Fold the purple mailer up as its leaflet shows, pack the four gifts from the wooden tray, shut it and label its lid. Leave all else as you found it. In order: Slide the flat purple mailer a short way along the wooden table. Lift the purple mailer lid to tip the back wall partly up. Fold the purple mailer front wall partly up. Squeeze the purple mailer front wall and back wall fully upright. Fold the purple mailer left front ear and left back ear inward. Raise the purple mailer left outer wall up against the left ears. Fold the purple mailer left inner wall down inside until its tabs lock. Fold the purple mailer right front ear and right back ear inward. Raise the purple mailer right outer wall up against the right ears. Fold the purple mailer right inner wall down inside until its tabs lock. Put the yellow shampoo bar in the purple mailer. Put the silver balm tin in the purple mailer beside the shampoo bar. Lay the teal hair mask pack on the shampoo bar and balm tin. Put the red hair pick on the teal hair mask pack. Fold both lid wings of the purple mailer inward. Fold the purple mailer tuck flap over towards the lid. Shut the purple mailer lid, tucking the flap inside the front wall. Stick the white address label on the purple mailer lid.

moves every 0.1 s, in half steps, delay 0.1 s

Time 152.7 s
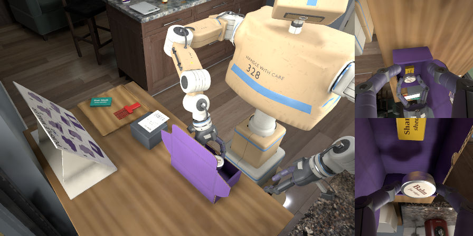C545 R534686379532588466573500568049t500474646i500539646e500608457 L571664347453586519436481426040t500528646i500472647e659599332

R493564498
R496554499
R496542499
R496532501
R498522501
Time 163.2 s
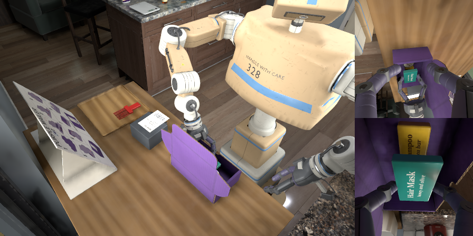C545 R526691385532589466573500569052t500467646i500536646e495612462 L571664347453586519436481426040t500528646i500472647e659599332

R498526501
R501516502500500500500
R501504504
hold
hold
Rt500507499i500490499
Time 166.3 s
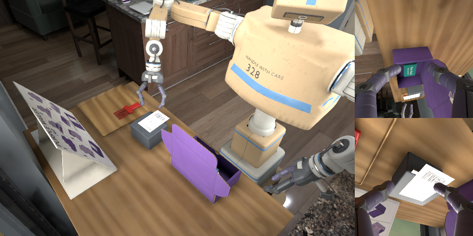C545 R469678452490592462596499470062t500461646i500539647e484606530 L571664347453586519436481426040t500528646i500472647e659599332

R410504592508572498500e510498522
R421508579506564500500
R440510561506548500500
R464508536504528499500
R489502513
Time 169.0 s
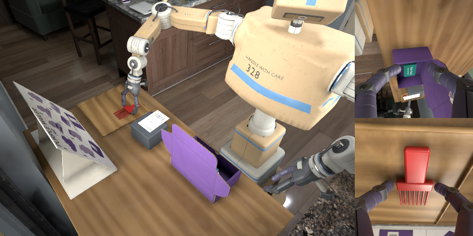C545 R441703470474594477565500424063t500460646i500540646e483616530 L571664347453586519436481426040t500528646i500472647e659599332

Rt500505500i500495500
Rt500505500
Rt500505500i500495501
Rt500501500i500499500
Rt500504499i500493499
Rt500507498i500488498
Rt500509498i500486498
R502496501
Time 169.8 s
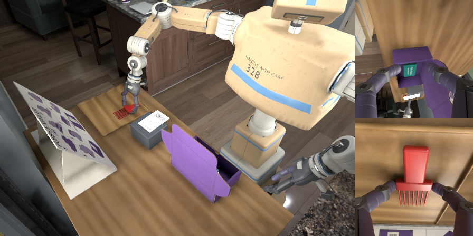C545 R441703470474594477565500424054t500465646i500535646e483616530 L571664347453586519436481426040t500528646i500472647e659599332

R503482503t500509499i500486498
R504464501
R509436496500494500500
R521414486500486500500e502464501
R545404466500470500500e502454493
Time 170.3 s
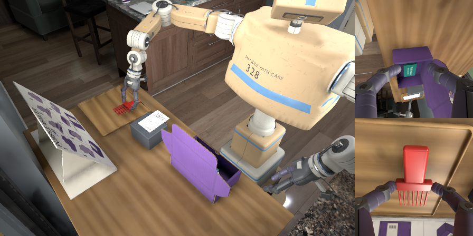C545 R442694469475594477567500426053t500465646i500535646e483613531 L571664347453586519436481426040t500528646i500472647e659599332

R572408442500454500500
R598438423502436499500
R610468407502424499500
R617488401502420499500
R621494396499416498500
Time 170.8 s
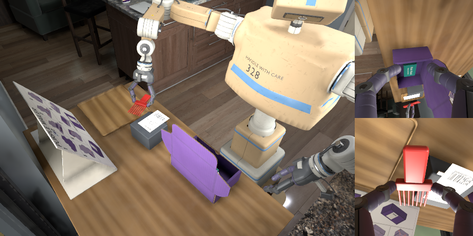C545 R464678450489594468595501469053t500465646i500535646e483604527 L571664347453586519436481426040t500528646i500472647e659599332

R620496398499418498500e490486406
R620498396499418498500e496480391
R618498397499422498500
R617498395499424498500
R614502391498438499500
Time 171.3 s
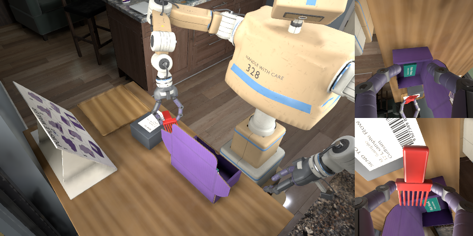C545 R495678423513594470592500540053t500465646i500535646e481600501 L571664347453586519436481426040t500528646i500472647e659599332

R609504387498454499500
R599508389498472499500
R588510394498484501500
R572510411498492501500e565508402
R558508429498496501500e559506425
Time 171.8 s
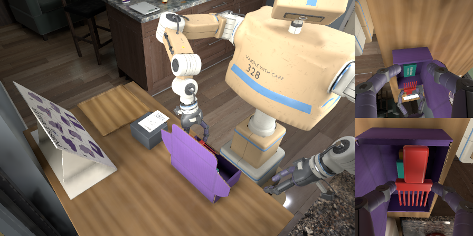C545 R521680394523594476574499567053t500465646i500535646e493601467 L571664347453586519436481426040t500528646i500472647e659599332

R531502461
hold
hold
hold
hold
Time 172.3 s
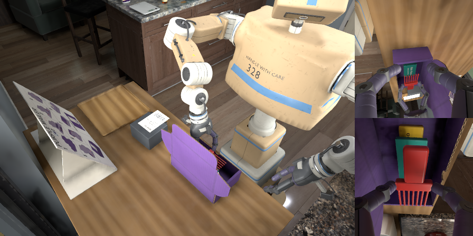C545 R527681387523594475573500568053t500465646i500535646e501602457 L571664347453586519436481426040t500528646i500472647e659599332

hold
R498524501
R496550499
R496554499
R496540501
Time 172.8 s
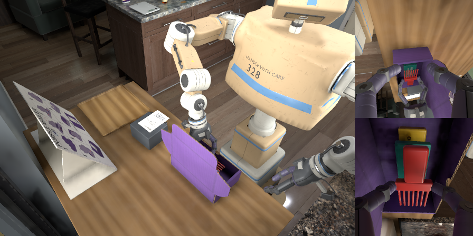C545 R526688386523594475573500568053t500465646i500535646e501605456 L571664347453586519436481426040t500528646i500472647e659599332

R496530501
R499522502
R499512502
hold
hold
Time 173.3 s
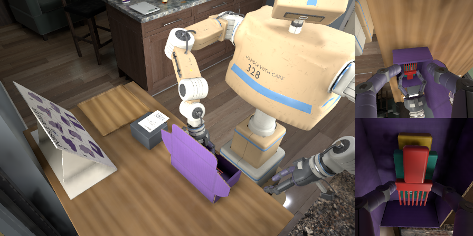C545 R526695386523594475573500568053t500465646i500535646e501610455 L571664347453586519436481426040t500528646i500472647e659599332

hold
Rt500505499i500493499
Rt500501500i500500501
Rt500498500i500502500
Rt500496500i500504500
hold
Ri500502500
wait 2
R501492504
R502482506
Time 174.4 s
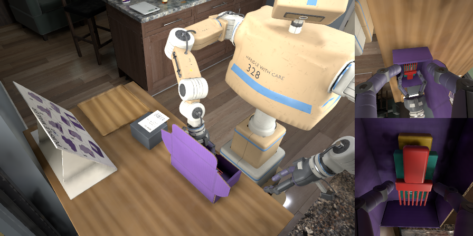C545 R526695386523594475573500568061t500461646i500539647e501610455 L571664347453586519436481426040t500528646i500472647e659599332

R503466505
R506454507
R506444509
R506440509
R504450507
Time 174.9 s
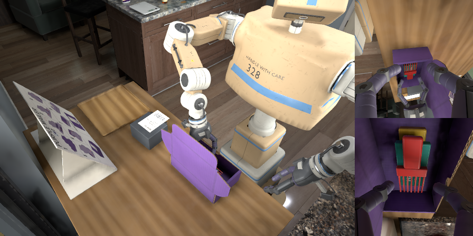C545 R527685387523594475574500568061t500461646i500539647e501605457 L571664347453586519436481426040t500528646i500472647e659599332

hold
R501494504
R501498504
hold
R498484515493486506500t500511500i500489500 L497492505492512502500
R492458533480466520500t500506499i500491499 L489484505481532507500
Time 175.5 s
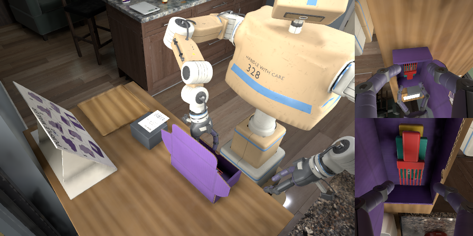C545 R527680387523594475573500568061t500461646i500539647e501601458 L571664347453586519436481426040t500528646i500472647e659599332

R484438548471448530500t500503500i500496500e467444564 L481476507470550512500
R482426558464438536500t500502500i500498500 L477474508462562514500
R481426561465432538500t500511498i500486497 L475472509460566515500
R480426557465430540500t500504500i500496500 L475470507459566517500
R475438546471430539500t500506499i500490498 L474472505461566516500
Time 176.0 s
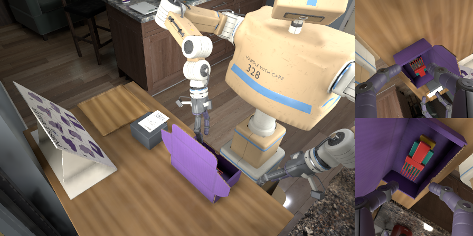C545 R523665398513590459532535588042t500470646i500529646e492589476 L566659348453586517414459468040t500528646i500472647e654595332

R469450533476426542500t500497501i500504501 L474472505458568515500e476478504
R464468522484426541500t500498501i500504501 L472474505460566515500e475474507
R460476513488424542500 L469478506460566515500e471474508
R459480509489426544500 L462484504460566515500
R458478507489424546500 L452488504460568515500
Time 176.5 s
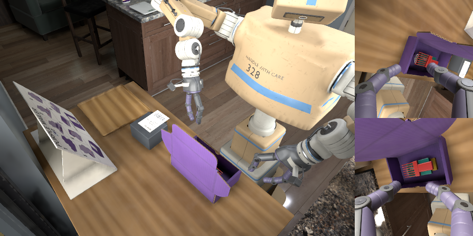C545 R514654405512585449458551575039t500472646i500527646e489583492 L559653348451586516422449537040t500528646i500472647e649589334

R459480509489426546500e505484517 L446494506460568513500
R459480509489424546500e507484517 L443496505460568513500
R454484500490428542500e505490503 L443496505460566515500
R445492479492432539500 L443496505460566515500
R444500459494450531500 L447496504464560514500
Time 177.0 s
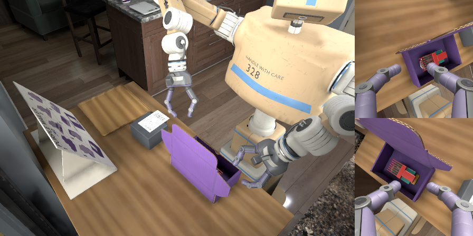C545 R503650406512585449406527523040t500471646i500528646e490580497 L544652349451586516468466588040t500528646i500472647e635585336

R450512445496474518500 L455498503470552510500
R466512451 L469498502477536508500
R485506475499498502500 L486496504489518505500
hold
hold
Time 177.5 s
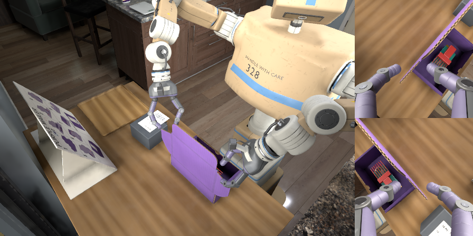C545 R491652395512586450401513499040t500471646i500528646e491582487 L534652349450585515508487599040t500528646i500472647e625583339

hold
hold
hold
R502498501 L502500499
R504498501
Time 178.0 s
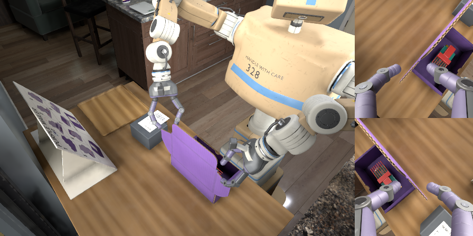C545 R492652395512585449401513499040t500471646i500528646e491582487 L534652349450585515508487599040t500528646i500472647e626583339

hold
hold
hold
R501520502501506496500 L501520502502496499500
R502542501500512494500 L499542502506492498500
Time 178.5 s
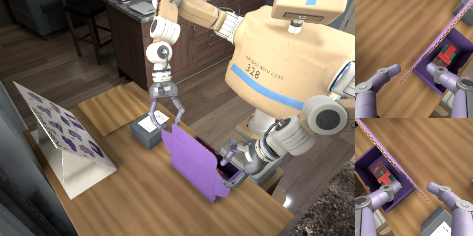C545 R492652395512585449401513499040t500471646i500528646e491582487 L534652349450585515508487599040t500528646i500472647e626583339

R502554499500514494500 L499554502508488498500
R502548499502514491500 L501548502508484498500
R504530501504528482500 L501530504515472494500
R506510500506542476500 L500510506525458491500
R506500500507550471500 L498498509529450490500
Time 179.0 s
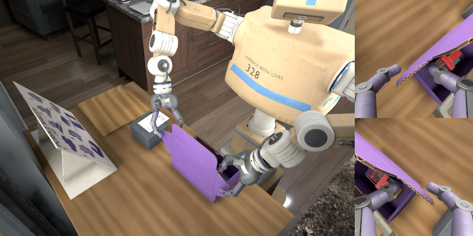C545 R492663394512585449405524518040t500471646i500528646e488589485 L533663349450585515489476597040t500528646i500472647e624590337

R506496500506552469500 L500496508530448490500
R508496506506552469500 L504496509531448492500
R511494510506552469500 L509494512531448492500
R515494509506552469500 L510492516529448490500e502502499
R519494508506552469500 L509494518530448490500e496502501
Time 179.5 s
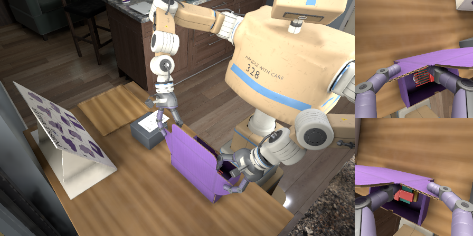C545 R494663395511585449433545560041t500471646i500529646e487592485 L534663351450585516446455571041t500528646i500471647e624593335

R524494504506552469500 L504494524530448490500
R530494496506550469500i500499500 L497494530529450490500i500502499
R540496485506540476500 L488496542523460494500
R544494480504528482500 L483494546517472495500t500502500
R525470491501518489500i500496500e511482487 L492468525512482497500i500505499
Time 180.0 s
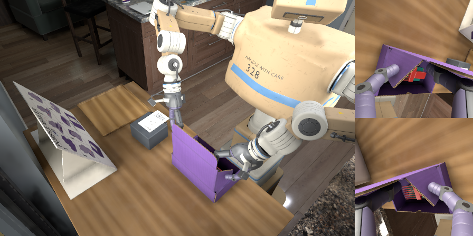C545 R501662393511586449475552582042t500472646i500531647e487594484 L533663358450585515420448531043t500528646i500469647e622594336

R499444511502512491500t500501500i500497500 L510442497508486498500
R479436530500508494500t500504499i500492498 L527436478506490498500i500506499
R469446541501506496500t500499500i500497499 L537446468i500506500
R459466548500500500500 L544466455500500500500i500503500
R456484547501496502500 L544484453498504501500i500499500
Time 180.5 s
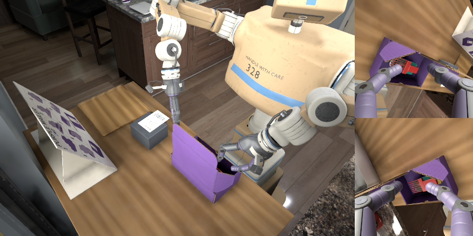C545 R498650398511585449486552584037t500473646i500526646e487588488 L538650355450585515417448521038t500529646i500474646e627589336

R471494532t500499500 L529494470i500498500
hold
R499498504
hold
hold
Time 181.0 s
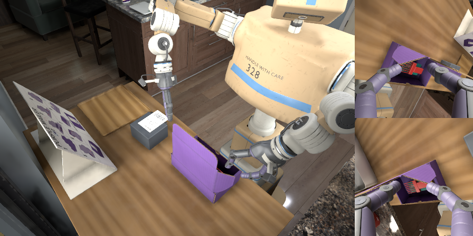C545 R493649404512586449484552584040t500471646i500527646e486588495 L543650349450585516418448522040t500529646i500473646e633589335

hold
R503496503 L503496503
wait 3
R490502494501518489500 L489502490510482497500
R480510489503536481500 L478512479521466492500
R482528486503536481500 L476530481519468493500
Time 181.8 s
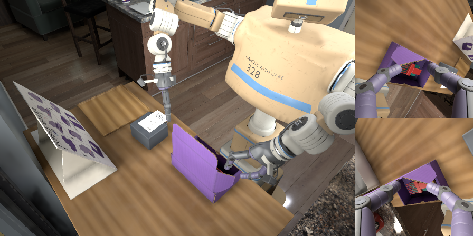C545 R491650403512585449494552585040t500471646i500527646e486588494 L542650348450585516415448513040t500529646i500473646e633590335

R490544486503524487500 L481544492512480497500
R501552489502512493500 L488550503506490498500
R511552493501506498500 L492548510504494499500
R524532488500514494500 L488530526506486498500
R536512478502526485500 L482510540514474496500e473504507
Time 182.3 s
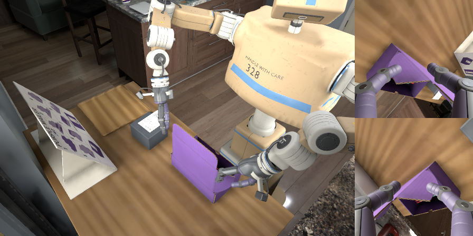C545 R490662399511586450513549586040t500471646i500527646e484595490 L537662347451586516413451495040t500529646i500473646e627596333

R536500478504538476500 L483500539521462494500
R533500483506544474500 L487500537525458491500
R535498476503534481500 L481500538519468493500
R534498470501518489500 L473498538512482497500i500500501
R524498479i500499500 L480498526
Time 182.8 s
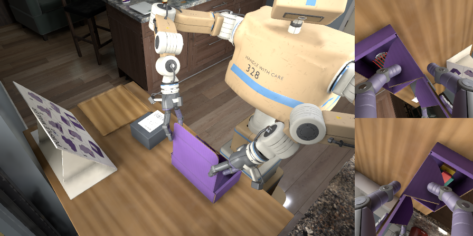C545 R499663393511586449547541579041t500471646i500529646e485599484 L532663356451586516417460462041t500529646i500472646e621597335

hold
Ri500498501 L499496504
hold
R502498499499502498500t500505500i500500501 L501496504500498500500t500496500
R503498497500512494500i500501500 L497498505506488498500
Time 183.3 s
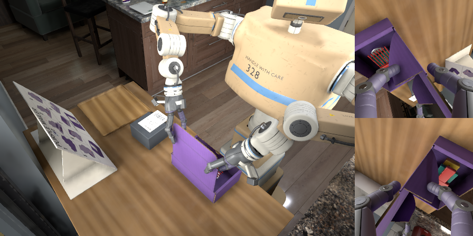C545 R501663391511586449548540578041t500471646i500529647e487599481 L530663358451585516417460460042t500529646i500471647e618598336

R507498496501520489500 L496498507512480497500t500496500
R507498494503524487500t500505500 L494498508515476496500t500496500
R507498494502524485500 L494498508514476496500t500496500
R505498495502524485500t500505500e505504486 L494498508514474496500t500496500
R505498495502526485500t500503499i500491498 L494498508515474496500t500496500
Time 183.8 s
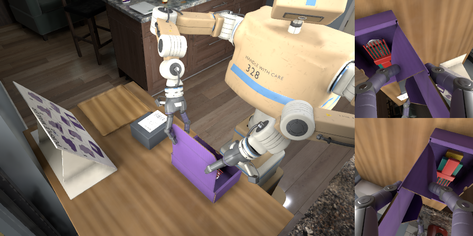C545 R502663389511585449566532568036t500478646i500531647e487600479 L528663359450585516425468442035t500522646i500471647e617599336

R505498495502526485500t500511496i500478494 L495498505515476494500t500496500
R505500495503522487500t500517492i500468488 L495498503513478495500t500496500
R501498496502514491500i500475491 L496498501508484498500t500496500
R499496498t500513494i500486494 L496496499t500496500
R498496499t500507497i500497499 L498496499t500496500
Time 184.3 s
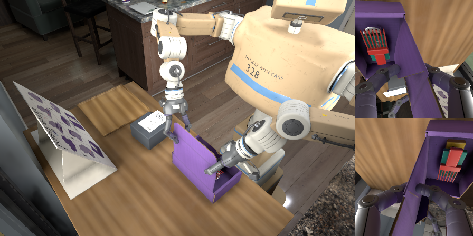C545 R502664387511585449580523556003t500490642i500510641e488601477 L527664360451585516436477426029t500516646i500471647e615600337

R498496501t500507499i500499501 L498496499t500496500
R498496499t500503501i500501503 L498496499t500500499i500503499
R498494499 L499496498t500493497i500516496
Rt500504499i500497500 L500496500t500486493i500528490
R501498502t500506498i500495499 Lt500480490i500533486
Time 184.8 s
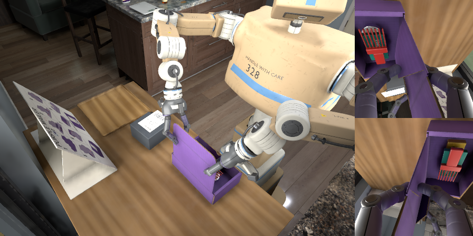C545 R501663386511585449580523556005t500491643i500513644e488601477 L526663359450585516437477426020t500512645i500476646e614600337

Ri500494499 Lt500485493i500519493
Lt500492498i500505500
Ri500493498 Lt500495499i500501501
Rt500508497i500490496
Rt500504499i500495499 Li500504499
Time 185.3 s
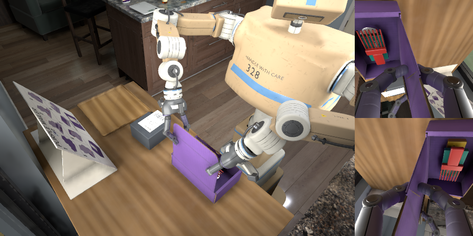C545 R501663386511585449580523556004t500492644i500513645e488601476 L526663359450585516437477426005t500506644i500484644e614600337

Rt500501500i500498500 Lt500498499i500502499
Rt500499499i500501500 Lt500501500i500499500
Rt500497500i500503500 Lt500503500i500497500
Rt500495500i500505500 Lt500505500i500495500
Rt500484501i500514501 Lt500523501i500481502
Rt500481501i500515501 Lt500533500i500473501
Rt500485501i500515501 Lt500527500i500472500
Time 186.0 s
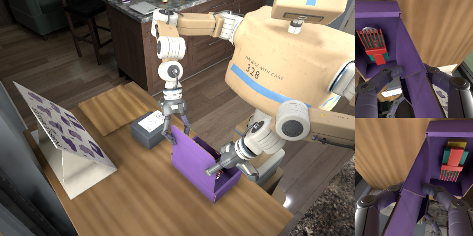C545 R501663386511585449580523556025t500481645i500522645e488601476 L526663359450585516436477426032t500521645i500473646e614600337

Rt500496501i500511501 Lt500510500i500478499
Lt500499501i500486499
Ri500503501 Li500495500
Rt500501500i500500501 Li500510502
Rt500501500i500498501 Li500516501
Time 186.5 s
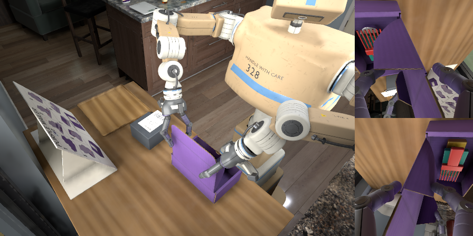C545 R501663386511585449580523556046t500473646i500535647e488601476 L526663359450585516437477426074t500537646i500447645e614600337

Ri500496501 Li500515501
Ri500495500
Ri500494500
Ri500494499
Ri500494499
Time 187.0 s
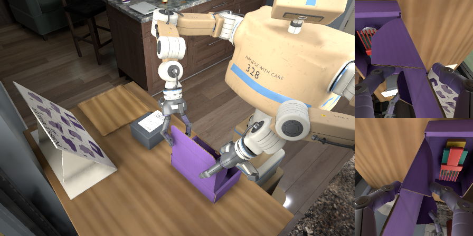C545 R501663386511585449580523556041t500473646i500532647e488601476 L526663359450585516437477426058t500537646i500463647e614600337

L504490501
Ri500496499 L513460495
R503496503 L527434485
R506490500497498503500 L552446463
R510484499493496506500 L572484452501502498500
